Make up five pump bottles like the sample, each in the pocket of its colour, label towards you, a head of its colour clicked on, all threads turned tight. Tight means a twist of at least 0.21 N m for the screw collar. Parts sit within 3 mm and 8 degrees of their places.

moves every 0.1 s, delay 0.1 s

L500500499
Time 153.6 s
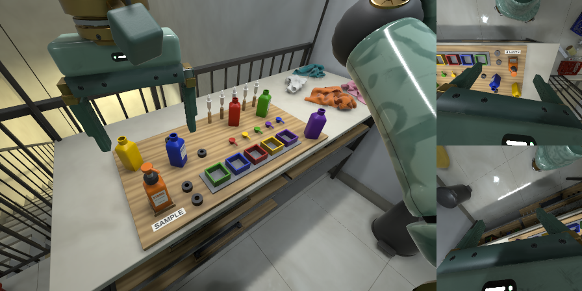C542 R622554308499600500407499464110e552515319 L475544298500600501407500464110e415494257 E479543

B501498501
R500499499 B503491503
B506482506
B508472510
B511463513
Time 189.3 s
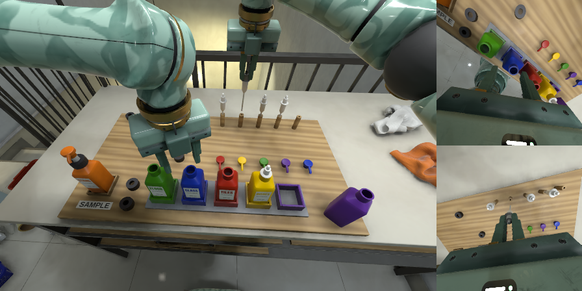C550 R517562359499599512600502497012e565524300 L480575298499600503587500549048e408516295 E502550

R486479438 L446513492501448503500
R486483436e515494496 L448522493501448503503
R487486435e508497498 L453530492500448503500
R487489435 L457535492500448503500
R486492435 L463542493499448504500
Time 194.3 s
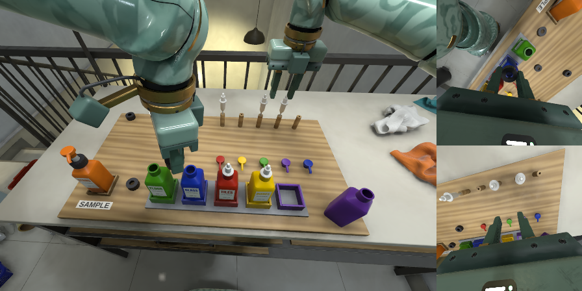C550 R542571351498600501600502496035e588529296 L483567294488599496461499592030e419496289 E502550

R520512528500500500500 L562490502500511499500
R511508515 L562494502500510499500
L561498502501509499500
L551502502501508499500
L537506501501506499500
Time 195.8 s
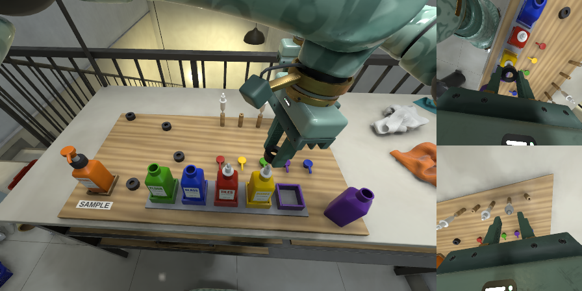C550 R551576364498600500600502496035e582530298 L524571296488599498483500599030e459503293 E502550

L500527499501483500500
L500518499501467500500e502503501
L500511499500453500500e498501501
L500506500500447500500e493502503
L500504499500445500500e492505505
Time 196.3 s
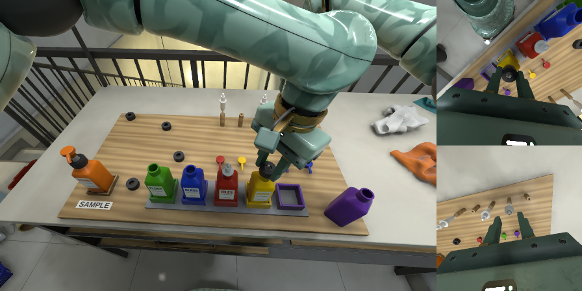C550 R551576364498600500600502496035e582530298 L524580296491599492427499569030e459506294 E502550

L500502499500445500500e491499502
L500502499500445499500e489496501
L500501500500445499500e489494500
L500500499500449500500e491492498
L500500499500468500500
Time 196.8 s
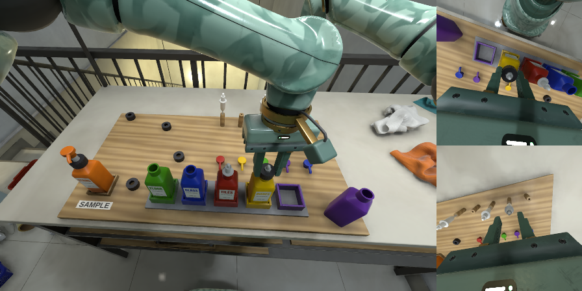C550 R551576364498600500600502496035e582530298 L525581296503599489402500478030e454504295 E502550

L500500499500487500500
hold
hold
L500499500
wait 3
L500501499
L500502499
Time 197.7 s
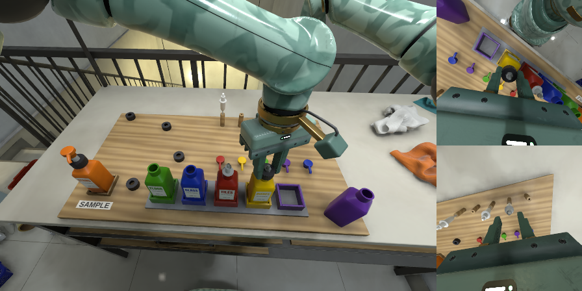C550 R551576364498600500600502496035e582530298 L525581296504599489406500467030e454503294 E502550

hold
L500500499500500500515
hold
hold
hold
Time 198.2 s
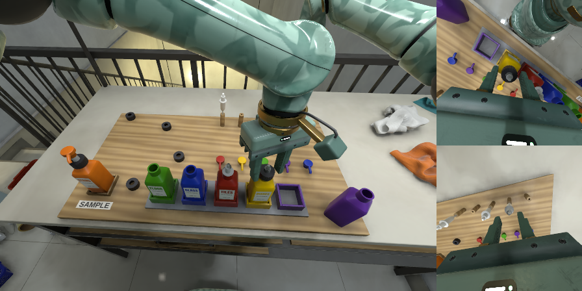C550 R551576364498600500600502496035e582530298 L525582296504599489406500467045e454503294 E502550

hold
L500498500502497501500
L500498500504494501500
L500499499506493502500
L500500499506492502500
L499500500505492502500
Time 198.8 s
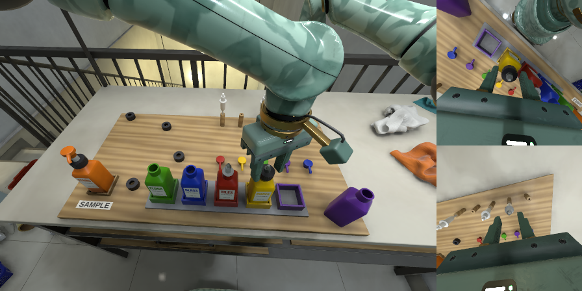C550 R551576364498600500600502496035e582530298 L525582296502600496409500459045e456500292 E502550

L499501500504493502500
L500501499503496502500
hold
hold
hold
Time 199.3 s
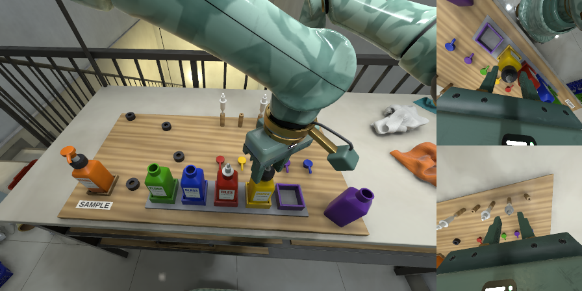C550 R551576364498600500600502496035e582530298 L525582296500600501412500452045e459497289 E502550

L499499500500500500477
hold
L500500499
hold
hold
hold
L500500499500500500490
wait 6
L500501500500503500500
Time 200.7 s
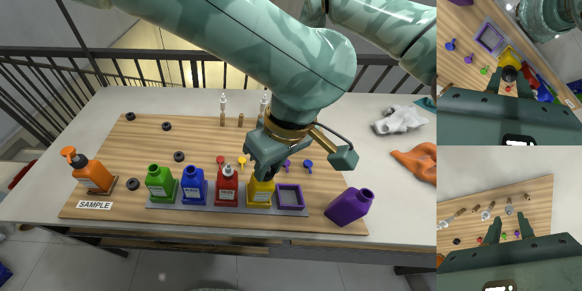C550 R551576364498600500600502496035e582530298 L525582296500600501412500452030e459497289 E502550

L500501500500523500500
L500501499500545500500
L499501499500556500500
L499502500500558500500
L500502500500558500500
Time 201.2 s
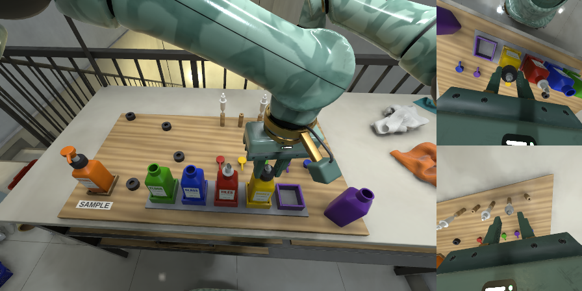C550 R551576364498600500600502496035e582530298 L525582296500600501400500502030e456503294 E502550

L500502500500559501500
L500501500500559501500
L500501500500558500500
L500501499500558500500
L500501499500559500500
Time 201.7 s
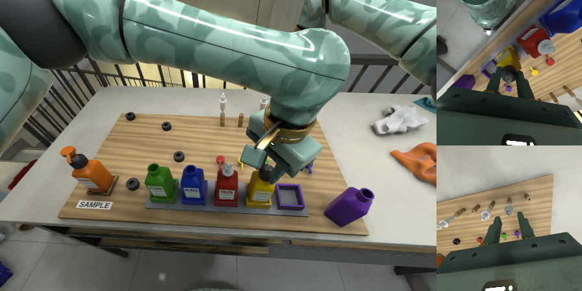C550 R551576364498600500600502496035e582530298 L525582296500600501452499588030e453517301 E502550

L500501500500558500500
L500501500500558500500e499531506
L500502500500558500500
L500502499500559500500
L500502499500559500500
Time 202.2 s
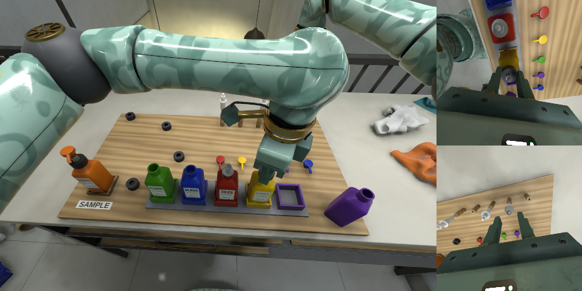C550 R551576363498600500600502496035e582530298 L525582296500600500561500579030e452533304 E502550

L500502499500558500500e504527500
L500502500500558500500
L500502499500558500500
L500502499500559500500e506527497
L500502500500559500500
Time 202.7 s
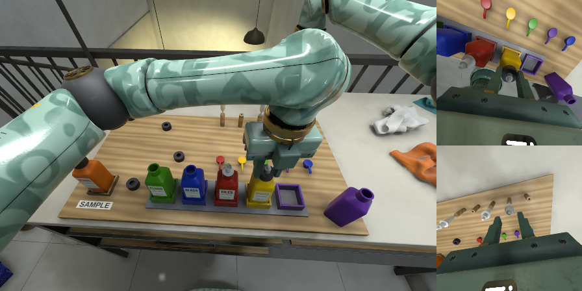C550 R551576364498600500600502496035e582530298 L525582296500600500600500497030e454543304 E502550

L500502500500558500500e502512499
L500502499500558500500e500502500
L500502499500558500500e500502500
L500502499500559500500e500502500
L500502499500559500500e500502500
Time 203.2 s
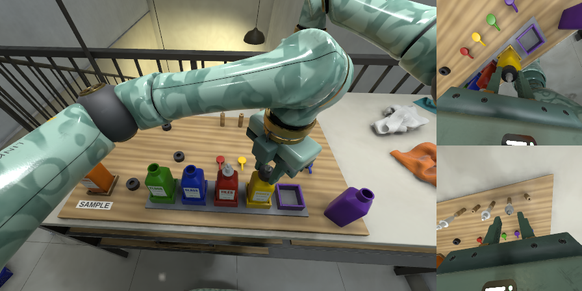C550 R551576364498600500600502496035e582530298 L525582296500600501537501407030e455549303 E502550

L500502500500558500500e499501500
L500502500500558500500
L500502499500555500500
L500502499500535500500
L500502500500514500500
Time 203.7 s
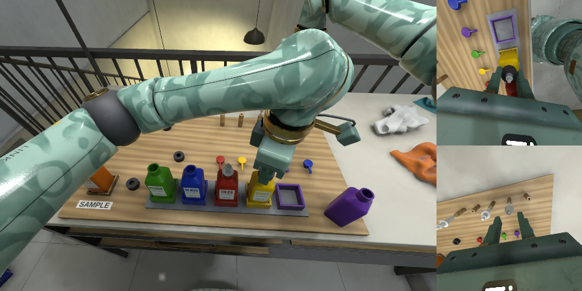C550 R551576364498600500600502496035e582530298 L525582296500600501442501419030e456552302 E502550

hold
hold
hold
L500501499500500500513
hold
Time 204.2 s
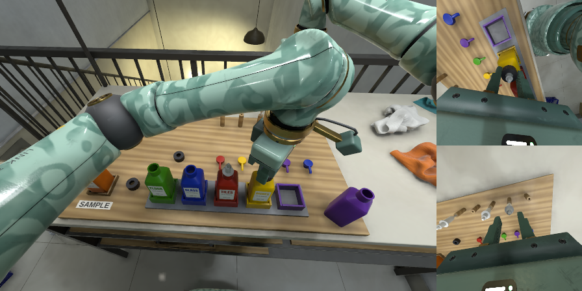C550 R551576364498600500600502496035e582530298 L525582296500600501438501422031e456553302 E502550

hold
hold
L499499500500486500500
L499499500500462500500
L500499500500445500500
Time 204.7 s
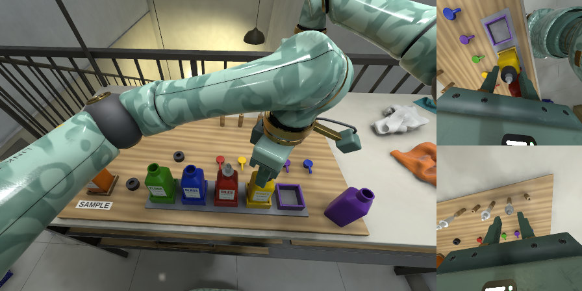C550 R551576363498600500600502496035e582530298 L525583296500600501450501414043e456552302 E502550

L500499500500439500500
L500499499500439499500
L500499500500438499500e495476501
L500499499500438500500
L500499499500439500500
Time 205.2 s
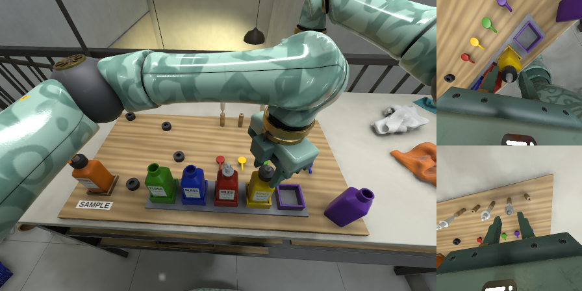C550 R551576364498600500600502496035e582530298 L525583296500600501564500423043e453536304 E502550

L500499499500439500500
L499499500500438500500
L499499500500438500500
L500499499500439500500
L500499499500439500500
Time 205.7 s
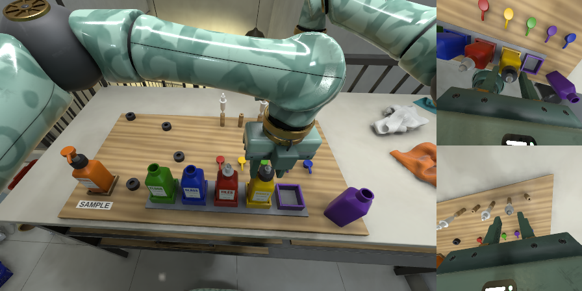C550 R551576364498600500600502496035e582530298 L524583296500600501599500513043e452524303 E502550

L500499499500439500500
L500499499500438500500
L500499499500438500500
L500499499500439500500
L500499500500439499500
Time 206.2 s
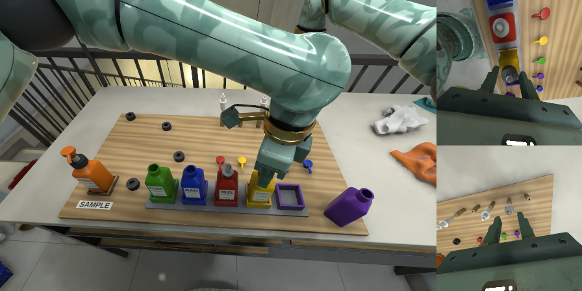C550 R551576364498600500600502496035e582530298 L525583296500600501520499598043e455507296 E502550

L500499500500452499500
L500499499500475500500
L500500499500494500479
L500500499499500500500
hold
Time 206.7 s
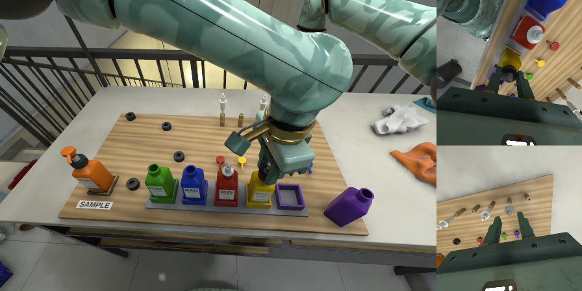C550 R551576364498600500600502496035e582530298 L525583296500600501476499597031e457502293 E502550

hold
hold
hold
L499500499500514500500
L499500499500538500500
L499500499500555500500
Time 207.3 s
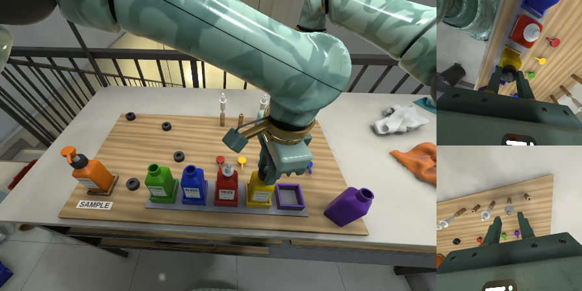C550 R551576364498600500600502496035e582530298 L525583296500600501491499600031e456503294 E502550

L500500500500561500500e495526513
L500500500500561500500
L500500499500561500500
L500500499501562500500
L500501499501562500500
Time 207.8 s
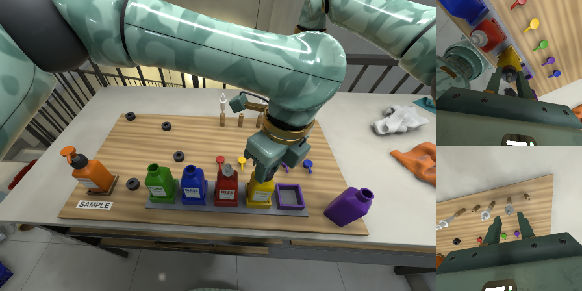C550 R551576364498600500600502496035e582530298 L525583296500600501590499543031e452520301 E502550

L500501500500561500500
L500500500500561500500
L500501500500562500500
L500501499500562500500
L500501499501562500500
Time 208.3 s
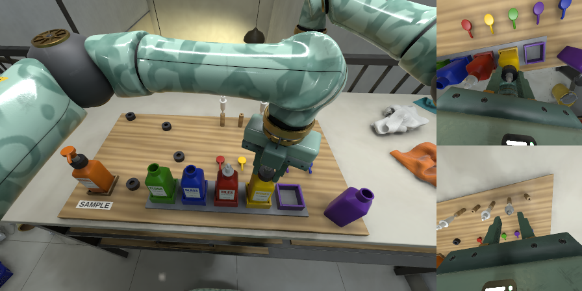C550 R551576364498600500600502496035e582530298 L525583296500600500578500437031e452534304 E502550

L500501499500562500500
L500501500500561500500
L500501500500561500500
L500501499500562500500e506528497
L500501499500562500500
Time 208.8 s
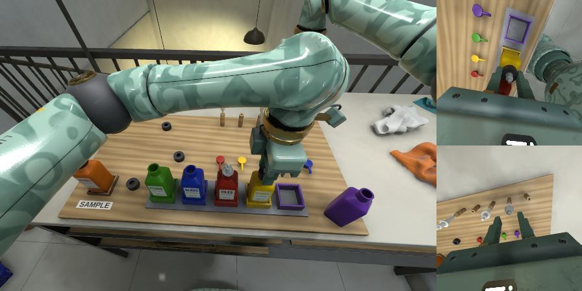C550 R551576364498600500600502496035e582530298 L524583296500600500489500401031e454544304 E502550

L500501499500548500500
L500501499500524500500
L500500499500507500500
hold
hold
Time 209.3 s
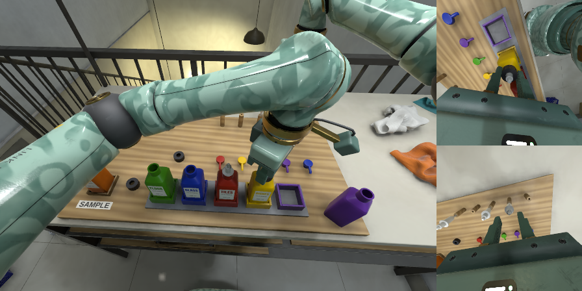C550 R551576364498600500600502496035e582530298 L524583296500600500438500422031e456552302 E502550

hold
L500500499500500500513
hold
hold
hold
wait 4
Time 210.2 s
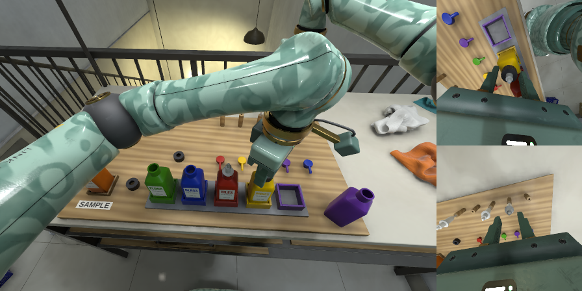C550 R551576364498600500600502496035e582530298 L524583296500600500438500422044e456552302 E502550

L500500499500487500500
L500500499500464500500e497488502
L500499500500447500500
L500499500500441500500
L500499500501440500500e495476503
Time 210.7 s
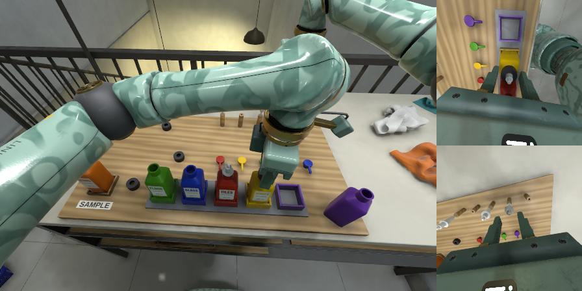C550 R551576364498600500600502496035e582530298 L525583296500600500488500401044e455548303 E502550

L500499500501440500500
L500499499500440499500
L500499499500440499500
L500499499500441500500
L500499499500441500500
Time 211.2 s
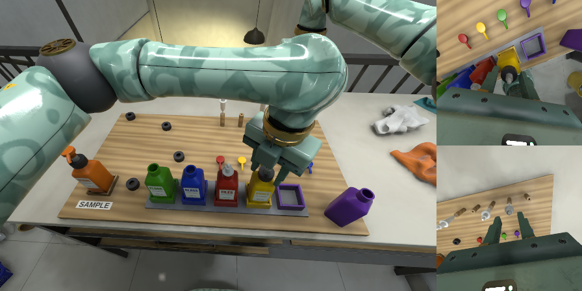C550 R551576363498600500600502496035e582530298 L525583296500600501588500453044e452531304 E502550

L500499499500441500500
L499499500500440500500
L500499500500440500500
L500499499500441499500
L500499499500441499500
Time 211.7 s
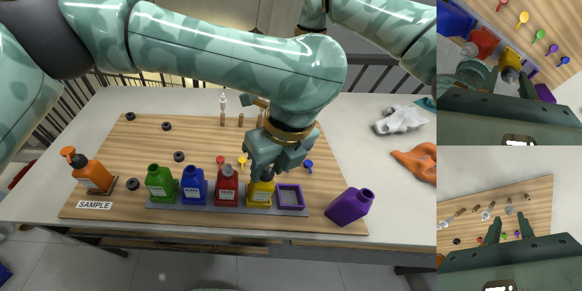C550 R551576363498600500600502496035e582530298 L525583296500600501583499556044e453517300 E502550

L499499499499441500500
L500499499499453500500
L500499499500476500500
L500499499500494500479
hold
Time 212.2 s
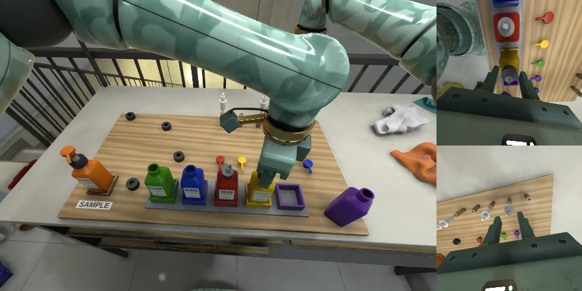C550 R551576363498600500600502496035e582530298 L525583296500600501532499595041e454509297 E502550

hold
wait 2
L500500500500500500490
L500500500500513500500
L500500499500536500500
L500500499500553500500
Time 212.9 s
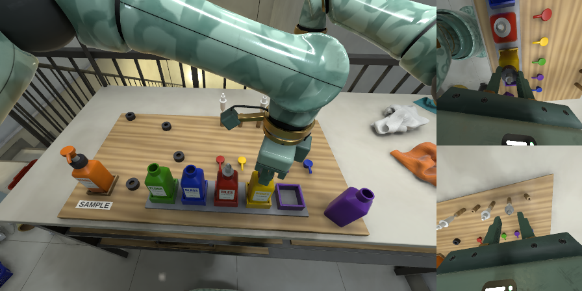C550 R551576364498600500600502496035e582530298 L525583296500600500553500585030e454512299 E502550

L500500500500559500500
L500500500500560500500
L500500499500559500500
L500501499500559499500
L500501499500559499500
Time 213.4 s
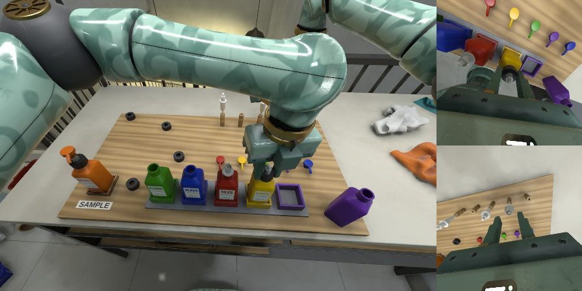C550 R551576363498600500600502496035e582530298 L525583296500600501600500504030e452524302 E502550

L500501499500560500500
L500501499500560500500
L500501499500560500500
L500501499500559500500
L500501499500560500500
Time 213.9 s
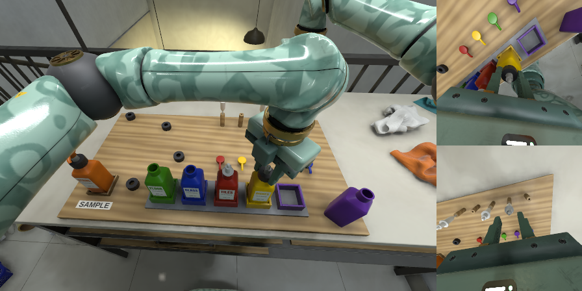C550 R551576363498600500600502496035e582530298 L525583296500600501541501409030e453540304 E502550

L500500499500560500500
L500500499500560500500
L500500499500560500500e507527495
L500500499500547500500
L500501499500525500500
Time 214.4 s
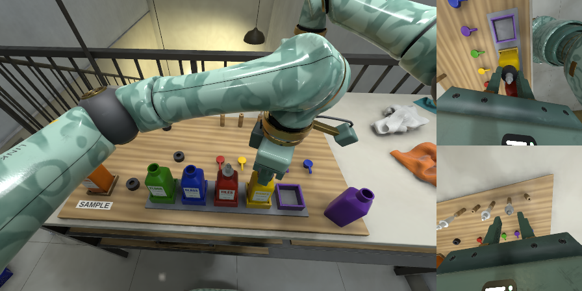C550 R551576364498600500600502496035e582530298 L524583296500600501445501416031e456552303 E502550

hold
hold
L500501499500502500500
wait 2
R500514500 L500500499500501500517
R500527500500500500490
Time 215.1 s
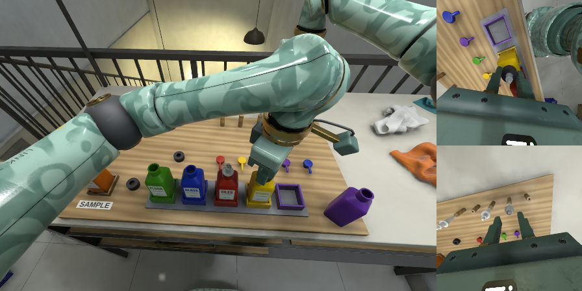C550 R551576364498600501600502496035e582531298 L525584296501600501440501420030e456553302 E502550

R500526500
R500515500 L500497499
R500506499 L500491499500495500500
R500501499500500500484 L500485499500489500500
L500478500500482500500
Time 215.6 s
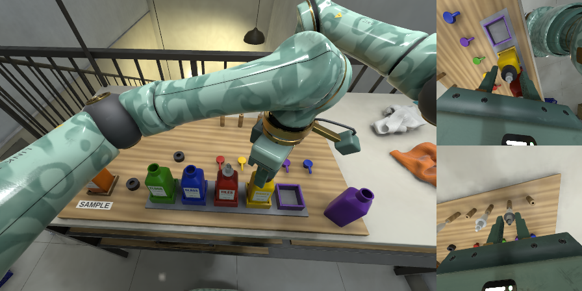C550 R551586364498600500600502496013e583536299 L525581296501600501443501418047e456549303 E502550

L497473502500476500500
R500500499 L484478514500474500500
R500498499 L470487527500474500503
R500489500 L460499536500473500500
R500477500 L458506538500473500500
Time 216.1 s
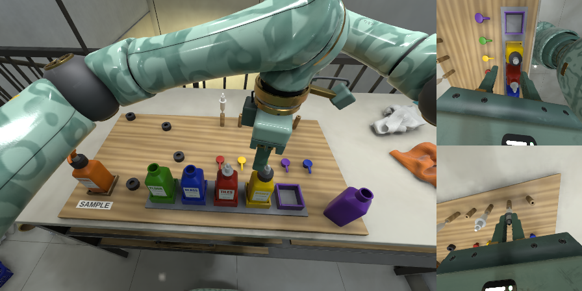C550 R551586364498600500600502496012e582536299 L518572302500600501478501402050e448538305 E502550

R500464499 L457511538500474500500
R498455497 L458513538500474500500
R487452487 L458514539500474500500e467513497
R474456475 L458515538500474501503
R465466466 L458517537500474501500
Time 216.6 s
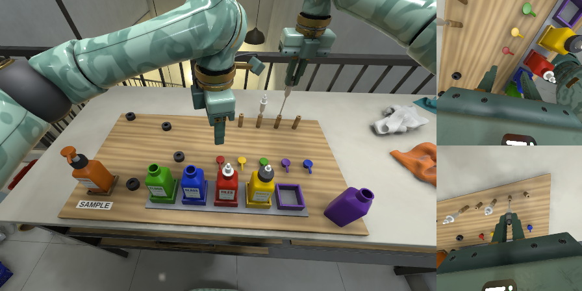C550 R548565360498600501600502496012e582522297 L494578324501600500531500405053e424542304 E502550

R460474460e502489497 L459517538501474500500
R457481457e499494499 L459518538501474500500
R456485456e494495501 L459519538501474500500
R455487456499500500500e489496502 L460521537500474501500
R454488455e485497503 L460522536500474501503
